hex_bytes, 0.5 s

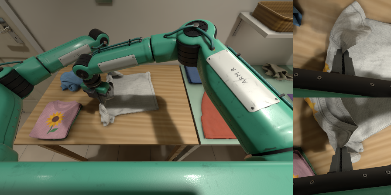R -222 489 350, -1 100 -1, 97 1 -25, 2. L -222 489 555, 0 100 0, 99 0 10, 2. Base. Head 0 53. Camera 590, 0 80 60, 100 0 0

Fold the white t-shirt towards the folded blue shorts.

7D680E6347FA7FF52AFEB8457CA63C7F47FD923FFF800800800800800
